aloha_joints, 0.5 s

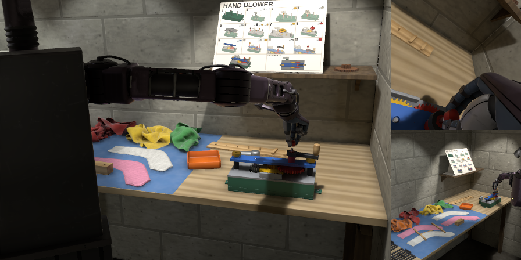R joints 93 122 -106 73 82 -40 17, 137 -731 163, 1 0 -100, 50 -87 1, 10, tips 13 27 104, 19 49 105, 6 51 105, -8 36 47, -18 35 43. Torso joints 707. Base. Camera -917 -102 579, 92 -27 -29, -30 -95 -4
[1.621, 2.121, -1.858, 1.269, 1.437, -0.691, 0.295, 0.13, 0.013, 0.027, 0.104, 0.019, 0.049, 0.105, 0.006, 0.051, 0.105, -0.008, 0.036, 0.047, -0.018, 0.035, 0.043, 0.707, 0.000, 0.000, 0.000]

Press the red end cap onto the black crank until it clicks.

[1.606, 2.101, -1.891, 1.274, 1.379, -0.672, 0.363, 0.00, 0.014, 0.044, 0.098, 0.018, 0.040, 0.102, 0.005, 0.043, 0.101, -0.009, 0.035, 0.047, -0.018, 0.035, 0.043, 0.707, 0.000, 0.000, 0.001]
